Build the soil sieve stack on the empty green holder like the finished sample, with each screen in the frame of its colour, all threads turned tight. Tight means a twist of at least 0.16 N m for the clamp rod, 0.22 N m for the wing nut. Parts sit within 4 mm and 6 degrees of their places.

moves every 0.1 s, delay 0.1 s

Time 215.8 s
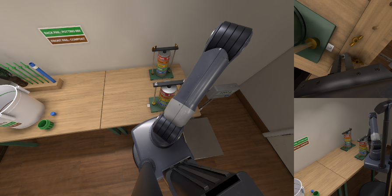C561 R578683348500600501557499582015e561545323 E477561

R500440500
R500432502
R500432504499502500500
R499430506499510500500
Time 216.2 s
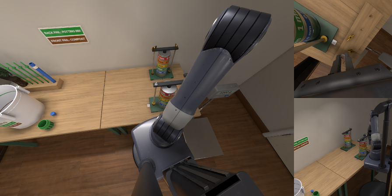C560 R578658348500600501557499582015e548531308 E477561

R497432509500517500500
R490434513500521500500
R480437516500523501500
R467446514500523501500
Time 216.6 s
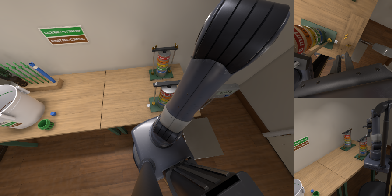C560 R576628352501600501574499567015e535524293 E477561

R458456507500520501500
R458471492500513501500
R465487482500507501500
R477502482
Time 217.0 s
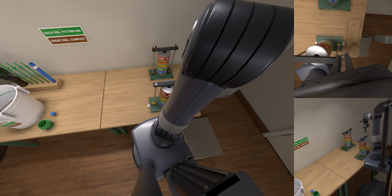C560 R560609354501600501589499545015e526522281 E477561

R488510489
R496508495
R499503499
hold
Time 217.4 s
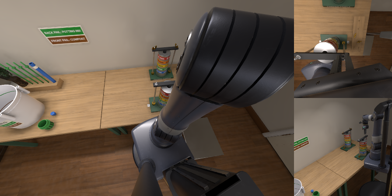C560 R554611348500600501591500542015e523522275 E477561

hold
R503500496
R505500493
R505500491
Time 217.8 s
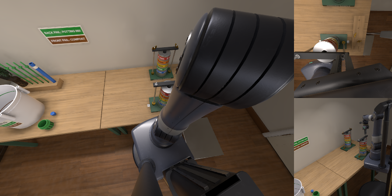C560 R554611347500600500591500542015e523522275 E477561

R505501492
R503502495
R501502498
R501502500
